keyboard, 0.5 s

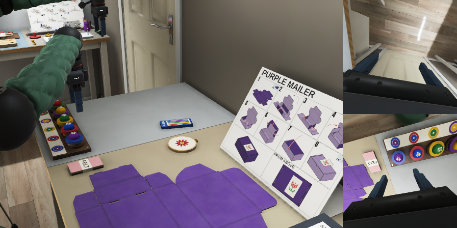R -317 485 1110, 0 100 0, -44 0 90, 70. L -363 414 1862, 0 100 0, -44 0 90, 110. Base. Camera 647, -1 43 90, 100 1 0

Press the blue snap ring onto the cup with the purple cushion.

R> d1 r5 w1
